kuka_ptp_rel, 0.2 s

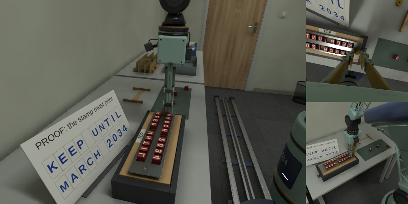R joints -2 23 130 0 27 -3, 582 18 107, 0 0 -100, 9 -100 0, 24. Torso joints 37. Base. Camera 512 624 413, 18 -88 -43, -98 -21 3

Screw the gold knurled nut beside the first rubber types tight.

PTP_REL {A1 0.03, A2 -0.02, A3 0.02, A4 0.17, A5 -0.03, A6 -0.28}
GRIP(33.8)
